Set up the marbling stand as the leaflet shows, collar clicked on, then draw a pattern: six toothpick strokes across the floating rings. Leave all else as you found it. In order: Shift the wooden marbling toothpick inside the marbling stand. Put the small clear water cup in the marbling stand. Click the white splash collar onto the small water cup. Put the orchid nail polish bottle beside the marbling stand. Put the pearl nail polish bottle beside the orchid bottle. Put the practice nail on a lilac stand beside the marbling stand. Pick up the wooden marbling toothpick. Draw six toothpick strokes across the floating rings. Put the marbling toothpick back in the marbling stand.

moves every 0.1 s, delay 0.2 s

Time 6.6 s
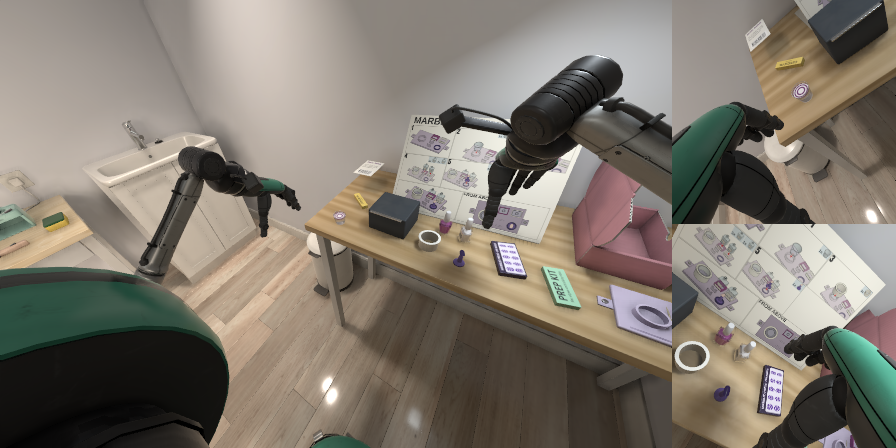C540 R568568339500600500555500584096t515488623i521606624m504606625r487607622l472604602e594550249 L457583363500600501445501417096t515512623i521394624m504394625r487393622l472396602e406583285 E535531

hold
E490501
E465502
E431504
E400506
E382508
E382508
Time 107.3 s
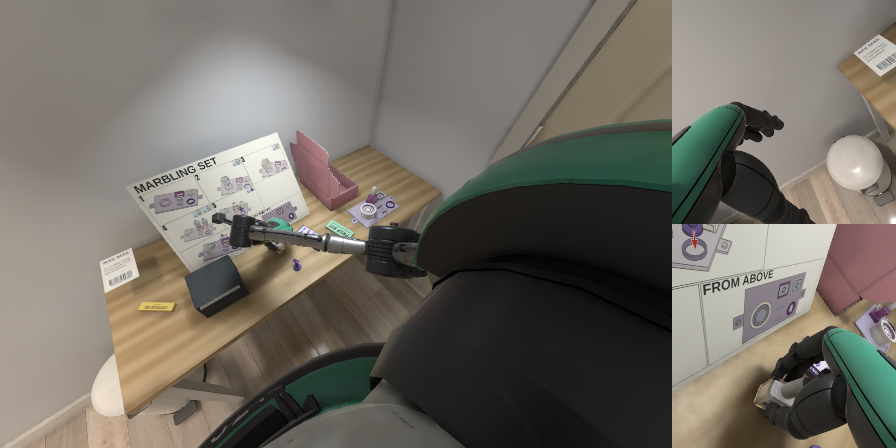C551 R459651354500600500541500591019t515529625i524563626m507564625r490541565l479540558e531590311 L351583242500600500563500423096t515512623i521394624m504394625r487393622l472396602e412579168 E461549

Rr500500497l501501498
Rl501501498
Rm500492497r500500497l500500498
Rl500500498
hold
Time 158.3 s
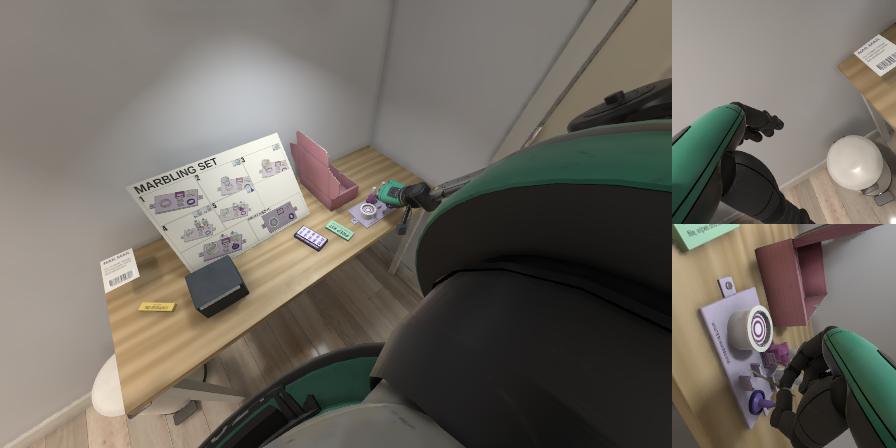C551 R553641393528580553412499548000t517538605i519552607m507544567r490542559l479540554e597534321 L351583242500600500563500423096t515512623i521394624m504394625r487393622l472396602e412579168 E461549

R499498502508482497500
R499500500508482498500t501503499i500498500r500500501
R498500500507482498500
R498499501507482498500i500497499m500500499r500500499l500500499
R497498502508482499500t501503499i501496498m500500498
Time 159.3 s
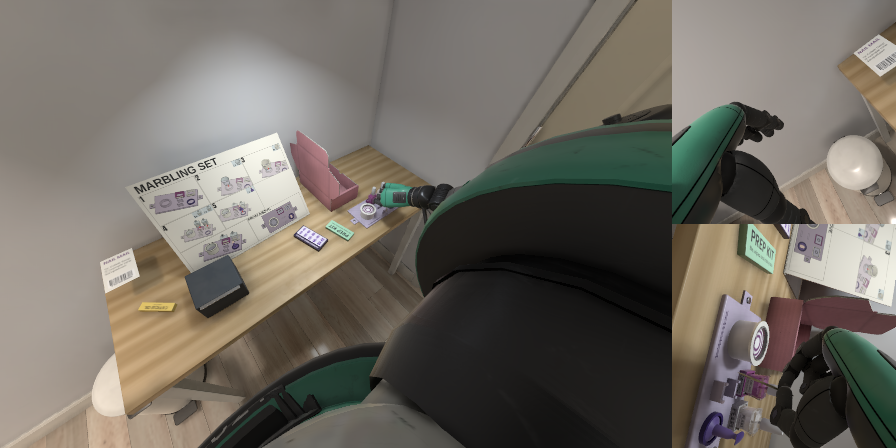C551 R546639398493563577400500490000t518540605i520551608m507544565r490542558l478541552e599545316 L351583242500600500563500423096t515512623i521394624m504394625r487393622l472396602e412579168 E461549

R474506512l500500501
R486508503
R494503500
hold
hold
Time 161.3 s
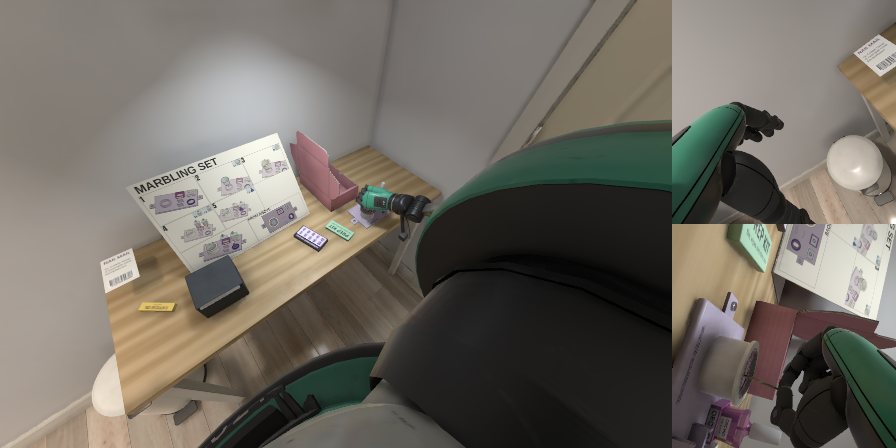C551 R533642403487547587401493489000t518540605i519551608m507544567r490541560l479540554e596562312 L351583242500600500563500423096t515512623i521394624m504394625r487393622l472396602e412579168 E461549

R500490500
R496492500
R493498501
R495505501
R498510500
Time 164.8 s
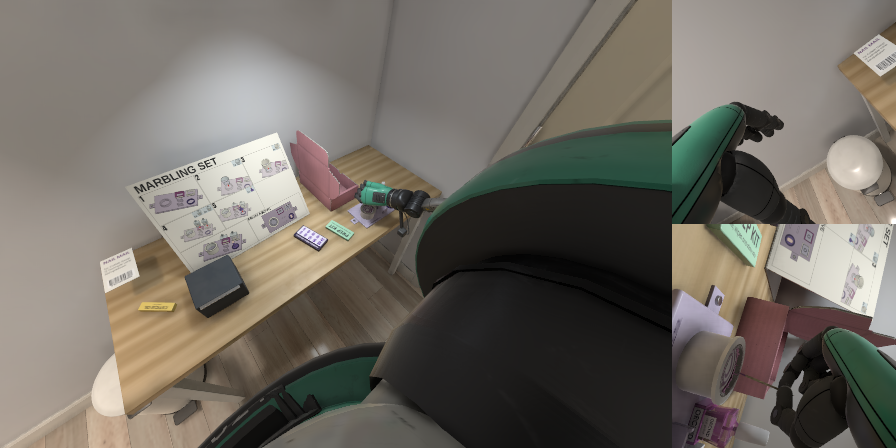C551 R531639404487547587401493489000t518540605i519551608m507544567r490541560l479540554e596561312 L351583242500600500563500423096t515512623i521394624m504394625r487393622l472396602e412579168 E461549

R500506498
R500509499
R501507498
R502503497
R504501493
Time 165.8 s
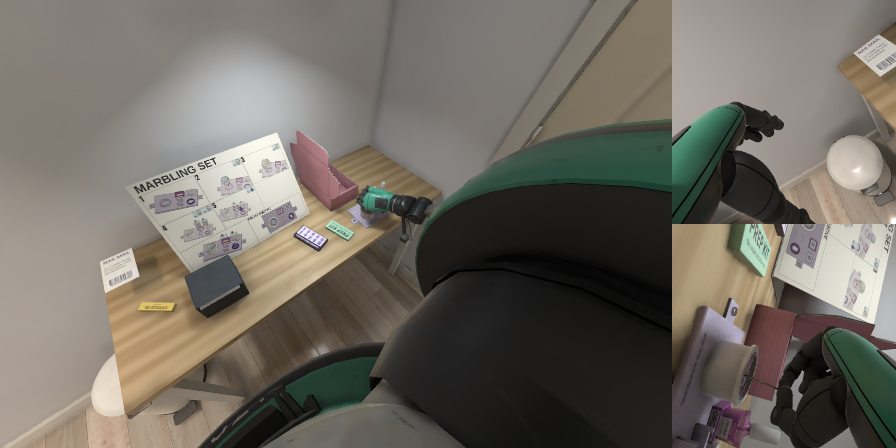C551 R534642399487547587401493489000t518540605i519551608m507544567r490541560l479540554e598561310 L351583242500600500563500423096t515512623i521394624m504394625r487393622l472396602e412579168 E461549

R502495499e503498497
R501490500
R503492502
R504497505
R504505505
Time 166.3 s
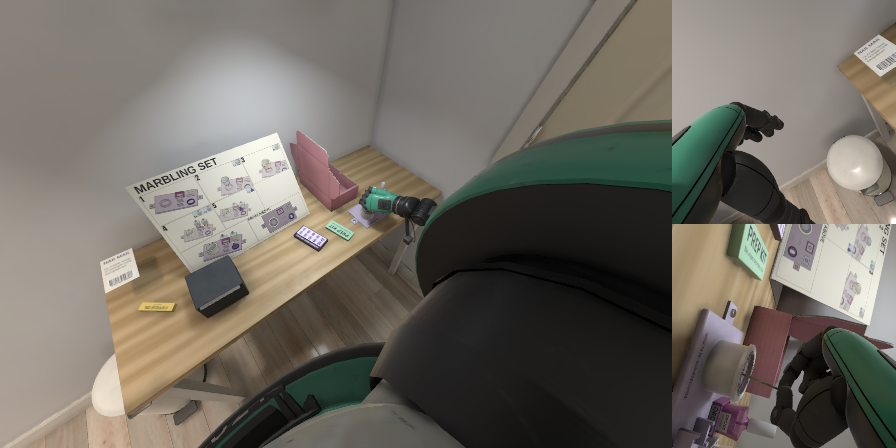C551 R535639398487547587401493489000t518540605i519551608m507544567r490541560l479540554e600559309 L351583242500600500563500423096t515512623i521394624m504394625r487393622l472396602e412579168 E461549

R501509503
R499508501
R496503501
R493500503
R490499505
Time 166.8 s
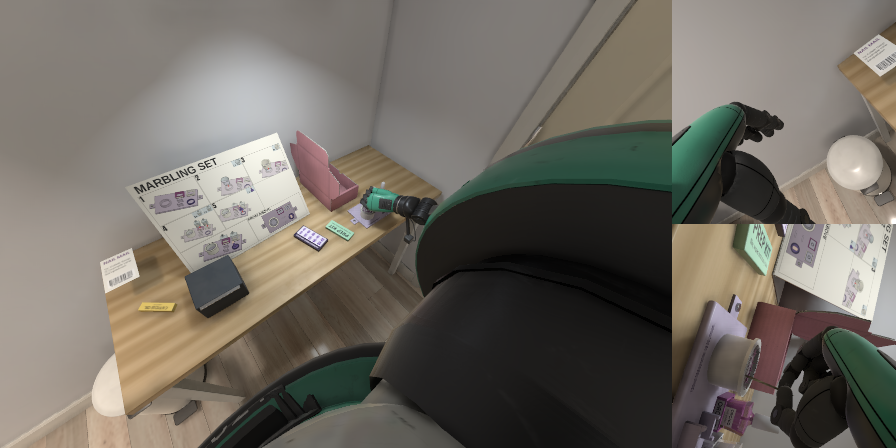C551 R536642399487547587401493489000t518540605i519551608m507544567r490541560l479540554e598561310 L351583242500600500563500423096t515512623i521394624m504394625r487393622l472396602e412579168 E461549

R488500505
R488500505
R492500503
R496498502
R499494501
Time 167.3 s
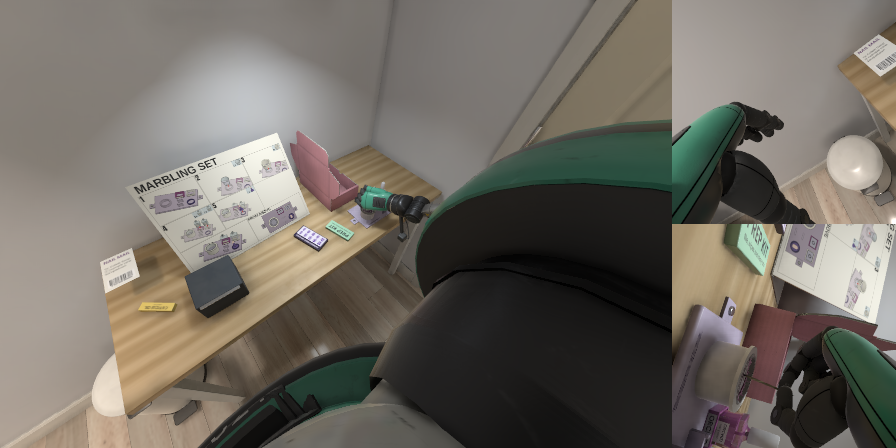C551 R530642402487547587401493489000t518540605i519551608m507544567r490541560l479540554e596564311 L351583242500600500563500423096t515512623i521394624m504394625r487393622l472396602e412579168 E461549

R499490500
R498492497
R497498494
R498505495
R499509498
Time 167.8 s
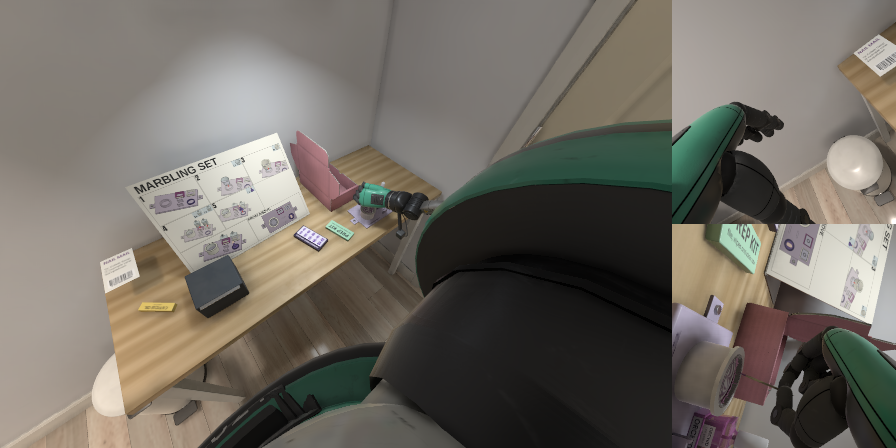C551 R529639401487547587401493489000t518540605i519551608m507544567r490541560l479540554e597562311 L351583242500600500563500423096t515512623i521394624m504394625r487393622l472396602e412579168 E461549

R502508500
R504503501
R509500501
R512499501
R514499501
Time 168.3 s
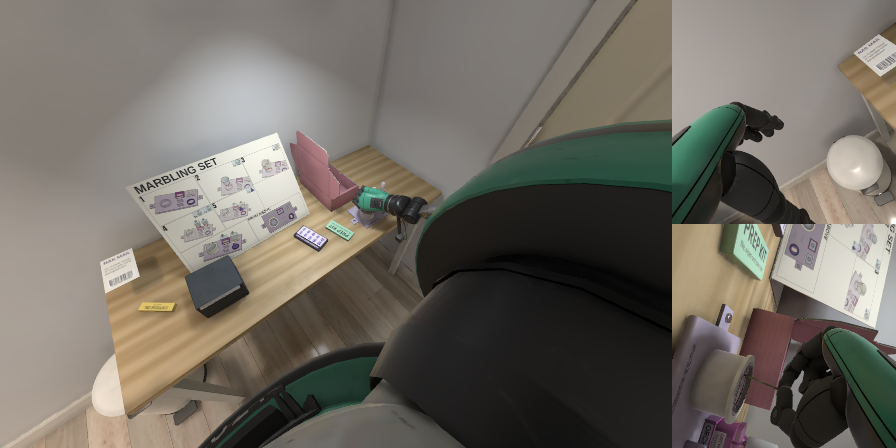C551 R530642401487547587401493489000t518540605i519551608m507544567r490541560l479540554e597563311 L351583242500600500563500423096t515512623i521394624m504394625r487393622l472396602e412579168 E461549

R514500501
R511500501
R506499501
R502494500
R501490500e505494498
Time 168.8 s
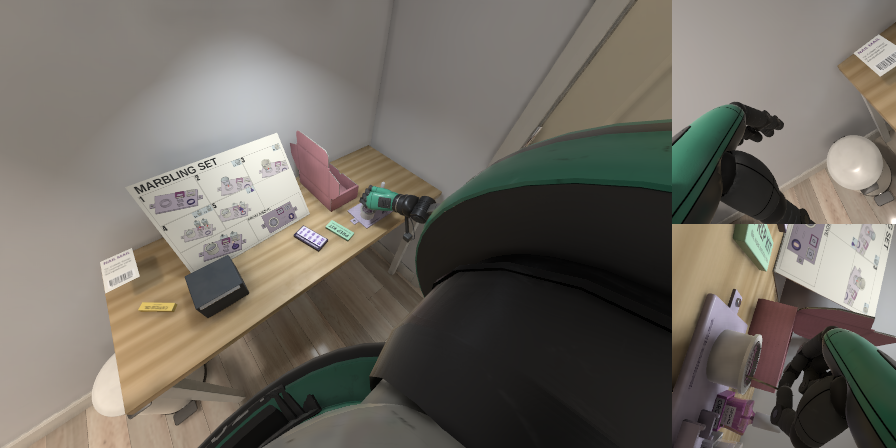C551 R536642401487547587401493489000t518540605i519551608m507544567r490541560l479540554e598560311 L351583242500600500563500423096t515512623i521394624m504394625r487393622l472396602e412579168 E461549

R500492500
hold
hold
hold
hold
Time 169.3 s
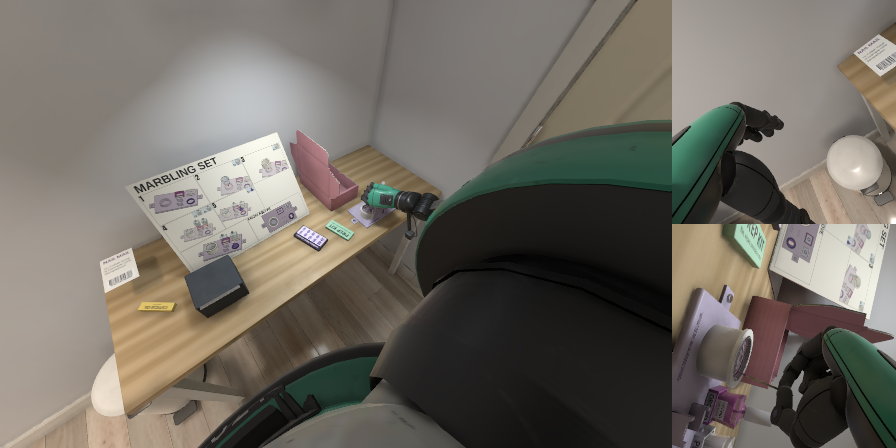C551 R537639401487547587401493489000t518540605i519551608m507544567r490541560l479540554e599558311 L351582242500600500563500423096t515512623i521394624m504394625r487393622l472396602e412579168 E461549

Re499496503
Re498492507
Re497491508
Re497492508
R501496500500501499500
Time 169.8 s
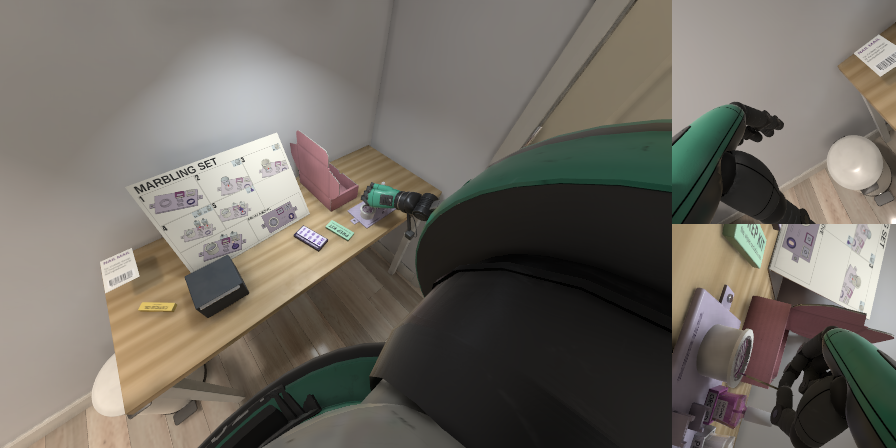C551 R537639401487547587401493489000t518540605i519551608m507544567r490541560l479540554e598556313 L351583242500600500563500423096t515512623i521394624m504394625r487393622l472396602e412579168 E461549

R501489500499503499500
R501486501498507500500
R501490502498513501500e505495496
R502496500498517501500e505504492
R503498498499519502500e504508491
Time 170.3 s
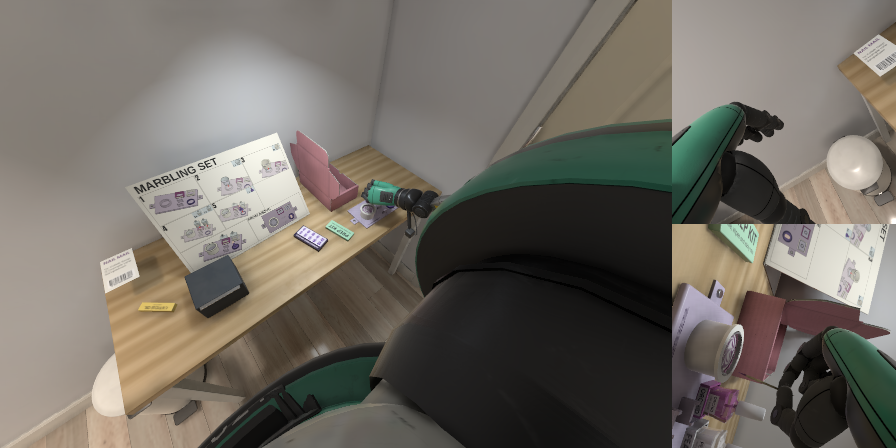C551 R537635402493549587400493496000t518540605i519551608m507544567r490541560l479540554e600551314 L351583242500600500563500423096t515512623i521394624m504394625r487393622l472396602e412579168 E461549

R503498497499520502500i501498499m500500501l500500501
R504498497499520503500
R505499496499520504500
R505500496499519505500
R504500496499519506500
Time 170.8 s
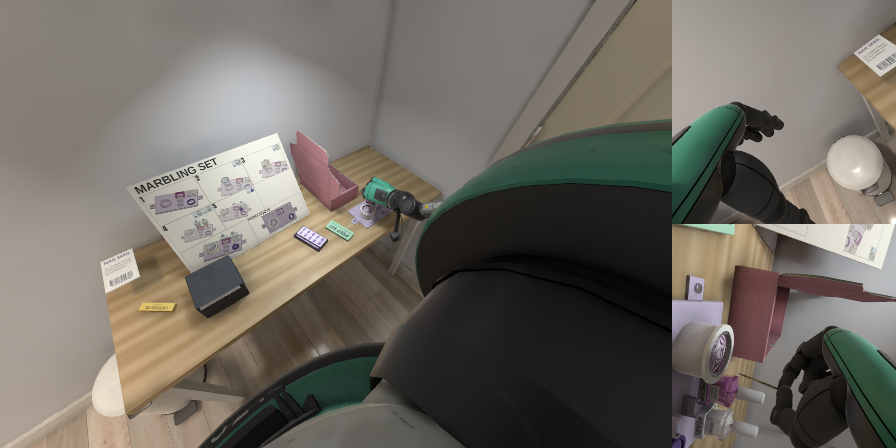C551 R540634401520551584405489530000t518540606i520551608m507544568r490541560l478540555e600555311 L351583242500600500563500423096t515512623i521394624m504394625r487393622l472396602e412579168 E461549

R504499496499519507500
R505499496499518508500
R505499496499518508500
R504500496499517509500
R505500497498517509500
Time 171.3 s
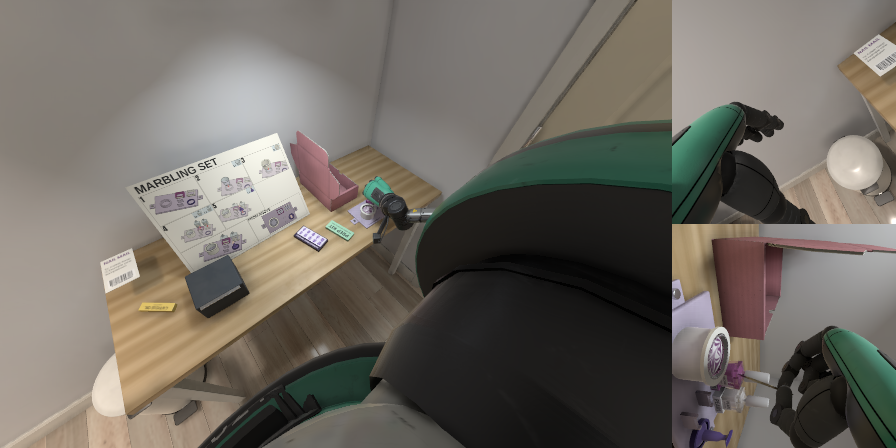C551 R543634398540557572422479559000t518540606i520551608m507544568r490541560l478540555e599562308 L351583242500600500563500423096t515512623i521394624m504394625r487393622l472396602e412579168 E461549

R505501497498517510500
R505500498497517510500
R505501498497516511500
R505501498496516511500e495509498
R505502498496516511500e495509499
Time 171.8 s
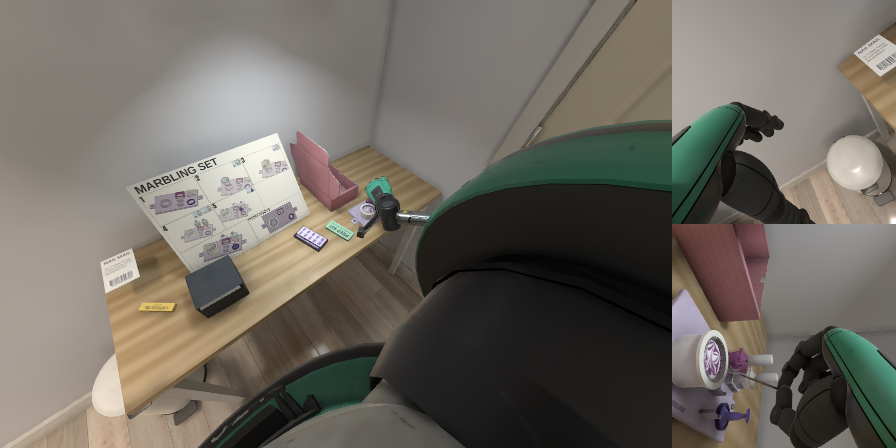C551 R546635396549567555448471581000t518540606i520551608m507544568r490541560l478540555e597569305 L351583242500600500563500423096t515512623i521394624m504394625r487393622l472396602e412579168 E461549

R505502499496516511500
R506504499496515511500
R506503500495515511500
R505503500495516511500
R505503500495516511500
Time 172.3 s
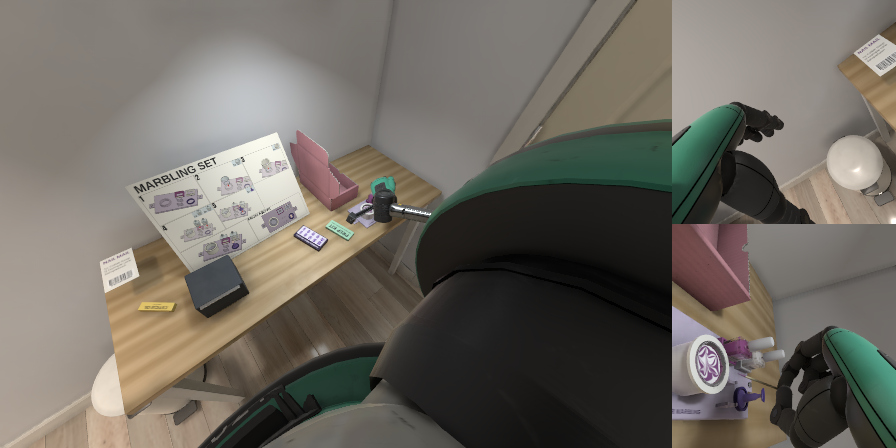C551 R549636395547581536479470593000t518540606i520551608m507544568r490541560l478540555e594574304 L351583242500600500563500423096t515512623i521394624m504394625r487393622l472396602e412579168 E461549

R505505500495516511500
R505505500496516511500
R505505500496516511500
R505505500496516510500
R505505501496516510500
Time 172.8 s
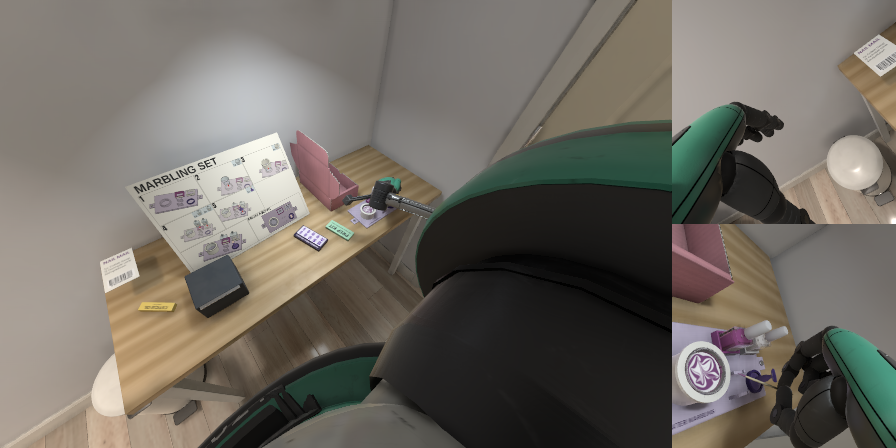C551 R551639394537592517512478597000t518540606i520551608m507544568r490541560l478540555e589580303 L351583242500600500563500423096t515512623i521394624m504394625r487393622l472396602e412579168 E461549

R505506500497517510500e489507502
R505506500498517509500
R505506500498517508500
R505507500498517508500
R505506501499518508500
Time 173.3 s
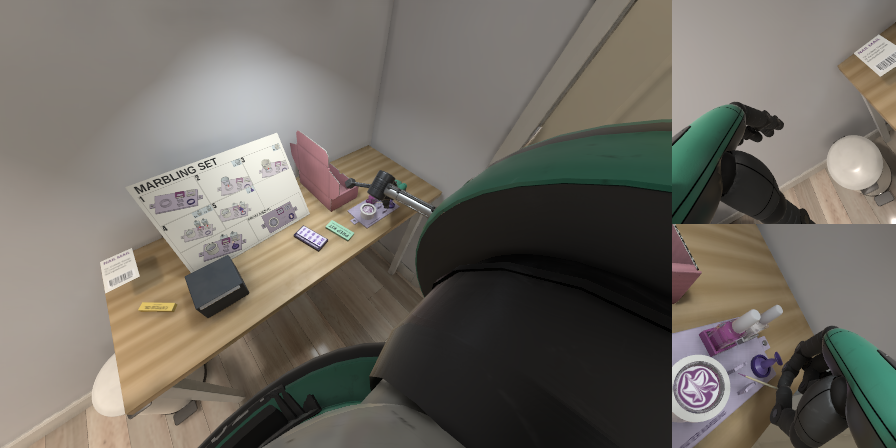C551 R553643394523597502543488590000t518540606i520551608m507544568r490541560l478540555e583584304 L351583242500600500563500423096t515512623i521394624m504394625r487393622l472396602e412579168 E461549

R505507500500518508500
R504507500501518507500
R505507500501518506500
R504506501502518506500
R503509500502515505500
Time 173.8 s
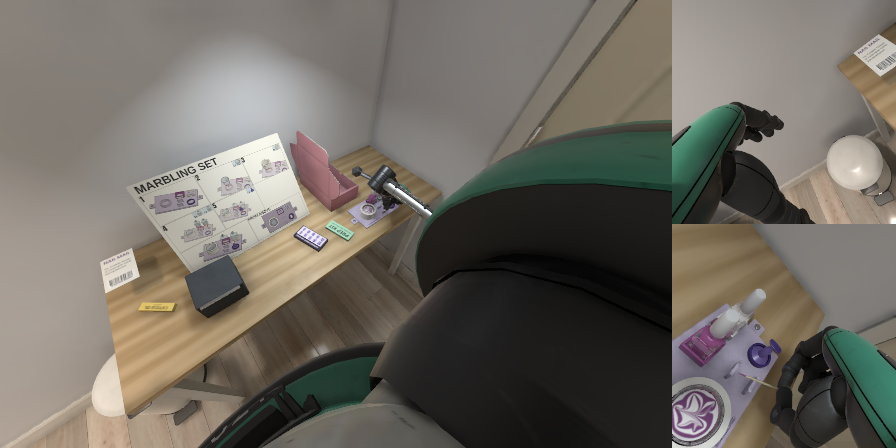C551 R555647394508600496570497571000t518540606i520551608m507544568r490541560l478540555e576588304 L351583242500600500563500423096t515512623i521394624m504394625r487393622l472396602e412579168 E461549

R502514500502509502500
R501513500501504500500
R500507500
R500502500
hold
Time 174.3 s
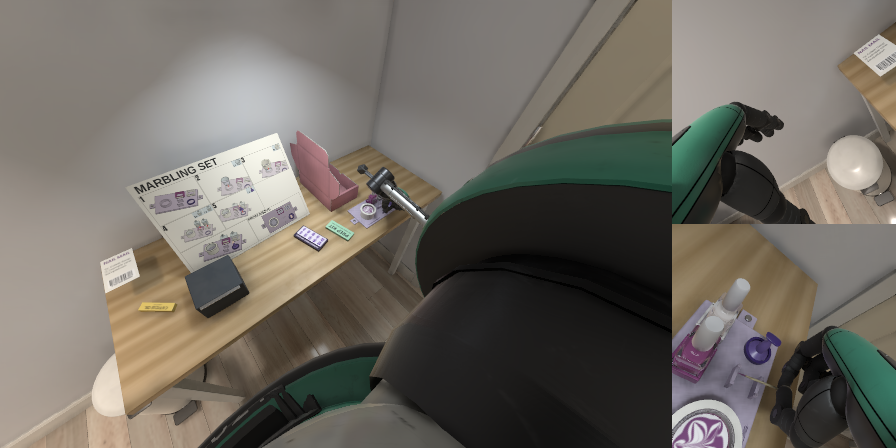C551 R556652394503600498582499557000t518540606i520551608m507544568r490541560l478540555e572590304 L351583242500600500563500423096t515512623i521394624m504394625r487393622l472396602e412579168 E461549

hold
R498502503500501501500
R496504506
R496506505
R498506502
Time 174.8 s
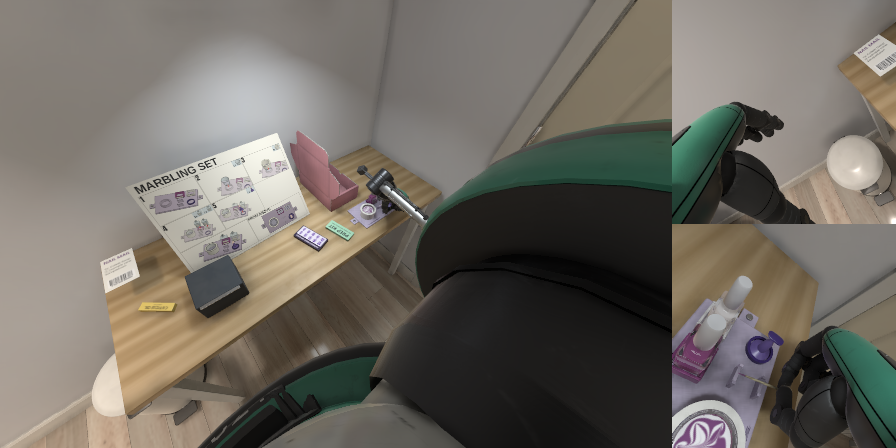C551 R556653395502600498583500556000t518540606i520551608m507544568r490541560l478540555e570590306 L351583242500600500563500423096t515512623i521394624m504394625r487393622l472396602e412579168 E461549

R500506500
R501504500
R501503500
R500501500
hold
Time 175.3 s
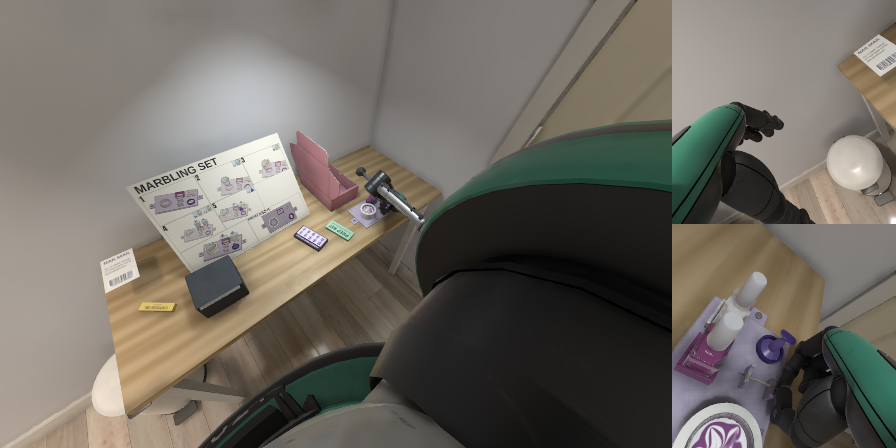C551 R555656396502600498583500556000t518540605i520551608m507544568r490541560l478540555e569591306 L351583242500600500563500423096t515512623i521394624m504394625r487393622l472396602e412579168 E461549

hold
Ri500498499
Rt500501500i500499500
Rt500499500i500501500
Rt500498500
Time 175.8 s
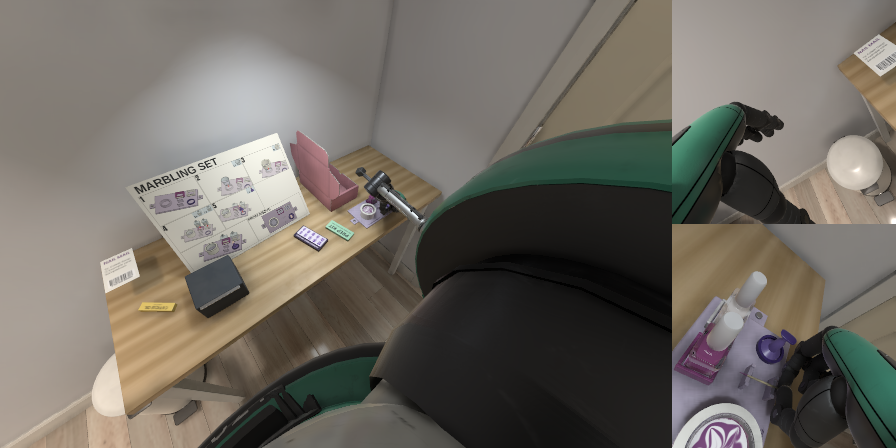C551 R555656396502600498583500556000t518540605i520551608m507544568r490541560l478540555e569591306 L351583242500600500563500423096t515512623i521394624m504394625r487393622l472396602e412579168 E461549

Rt500497500i500502500
Rt500497500i500503500
Rt500493502i499509500m500500502r500500502l500500501
Rt500493501i499509500m500499504l500500502
Rt500496500i499507499m499499505r500500502
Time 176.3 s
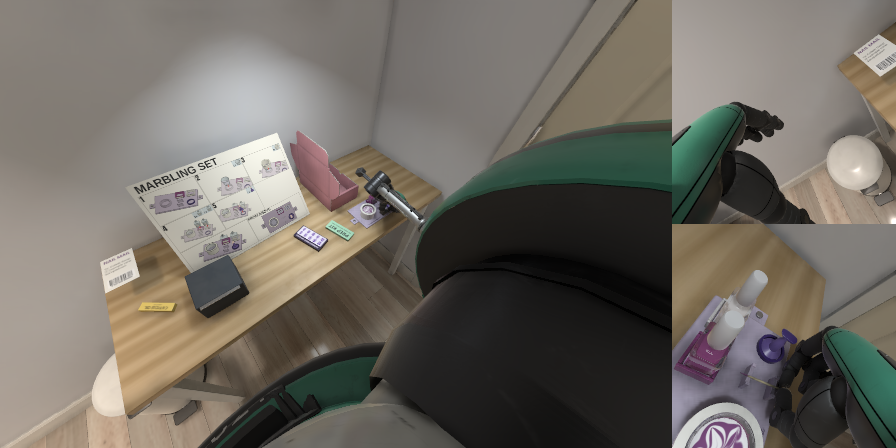C551 R555656396502600498583500556000t518537605i520554608m507544568r490541560l478540555e569591306 L351583242500600500563500423096t515512623i521394624m504394625r487393622l472396602e412579168 E461549

Ri499503500r500500502l500500502
Ri499501500r500500502
Rt500499500m500500501r500500502
Rl500500501
Rr500499501
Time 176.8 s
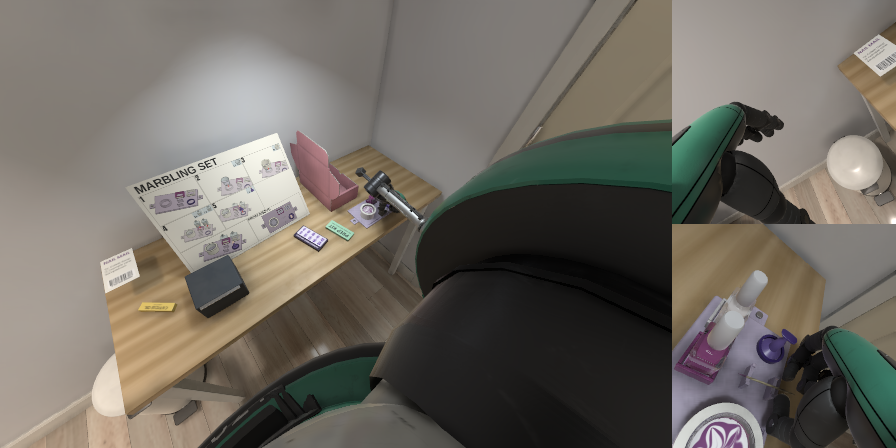C551 R555656396502600498583500556006t518532606i518563608m506543573r490541564l478540558e569591306 L351583242500600500563500423096t515512623i521394624m504394625r487393622l472396602e412579168 E461549

Rt500500501r500499501
R500498500r500499501l501499501
R500490500
R501479499t500497500i500503500e509496501
R503466496t499492500i499508500e516494499
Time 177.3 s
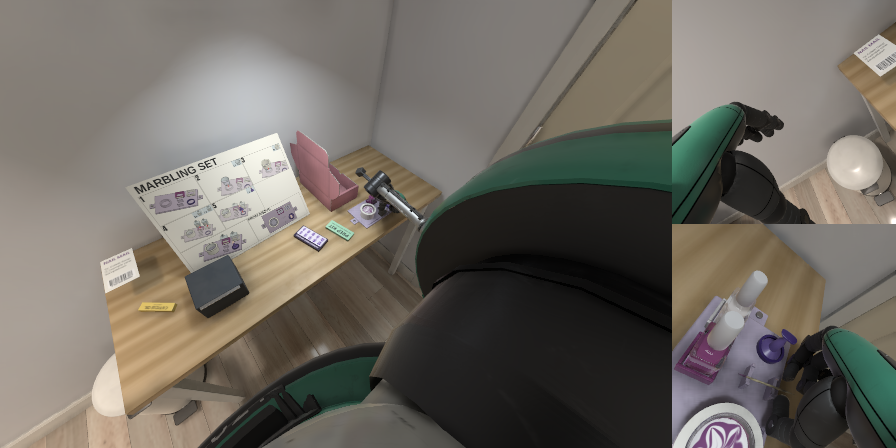C551 R555655396502600498583500556007t518531607i518563608m506543574r490540566l478540559e569591306 L351583242500600500563500423096t515512623i521394624m504394625r487393622l472396602e412579168 E461549

R507458491t499487501i498513500
R516461479t498485503i498514502
R524468469i498510502
R524477470
R518484477
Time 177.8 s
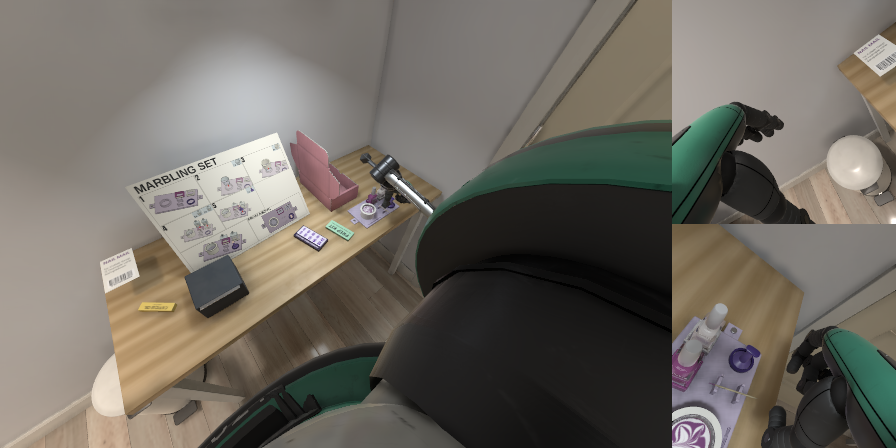C551 R560638390502600499583499556029t516516609i516578609m506543574r490540566l479539559e582588300 L351583242500600500563500423096t515512623i521394624m504394625r487393622l472396602e412579168 E461549

R509492488
hold
R500500500
hold
hold
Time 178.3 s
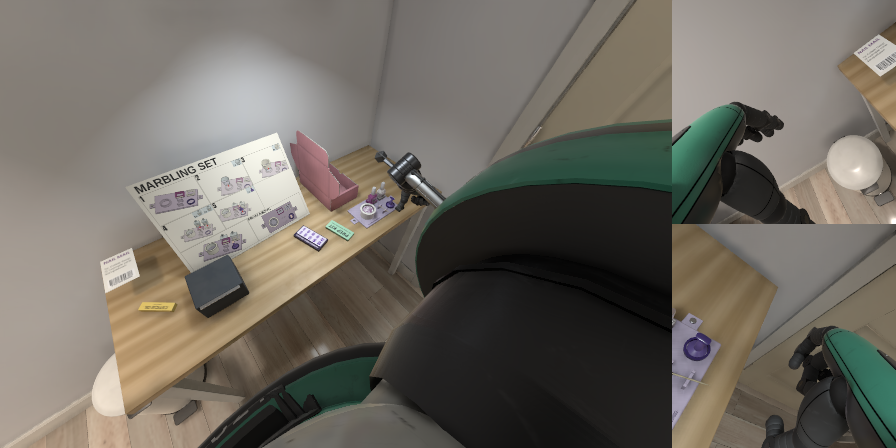C551 R566632382502600498583500556034t516513610i515581610m506543574r490540566l479539559e587587294 L351583242500600500563500423096t515512623i521394624m504394625r487393622l472396602e412579168 E461549

hold
hold
hold
hold
hold
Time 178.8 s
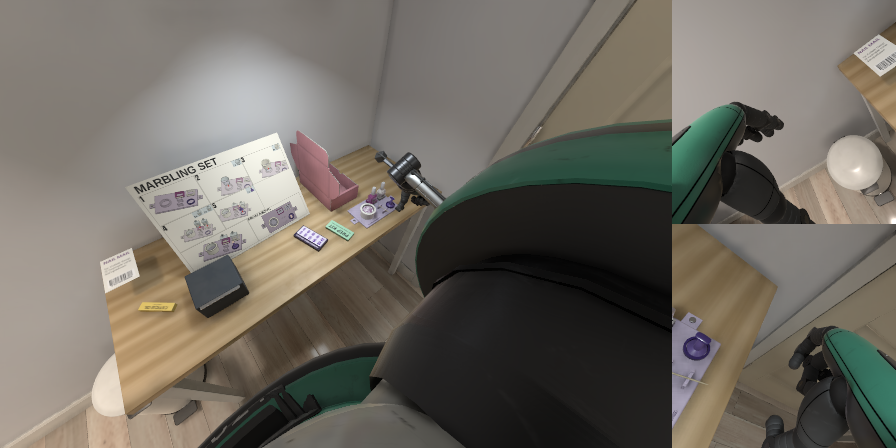C551 R566632382502600498583500556034t516513610i515581610m506543574r490540566l479539559e586587294 L351583242500600500563500423096t515512623i521394624m504394625r487393622l472396602e412579168 E461549

hold
hold
hold
hold
hold
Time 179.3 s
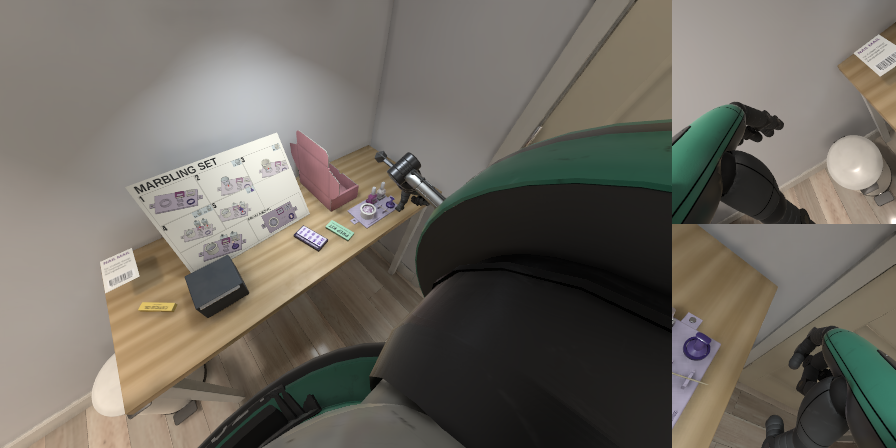C551 R566632382502600498583500556034t516513610i515581610m506543574r490540566l479539559e586587294 L351583242500600500563500423096t515512623i521394624m504394625r487393622l472396602e412579168 E461549

hold
hold
hold
hold
hold
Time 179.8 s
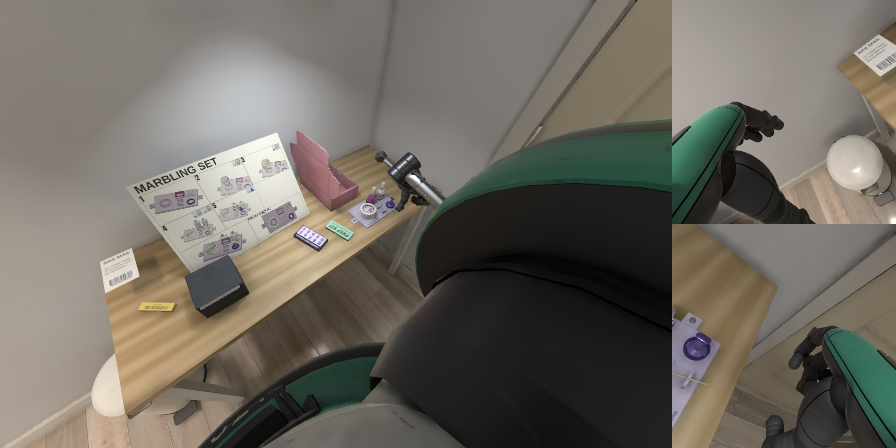C551 R566632382502600498583500556034t516513610i515581610m506543574r490540566l479539559e587587294 L351583242500600500563500423096t515512623i521394624m504394625r487393622l472396602e412579168 E461549

done
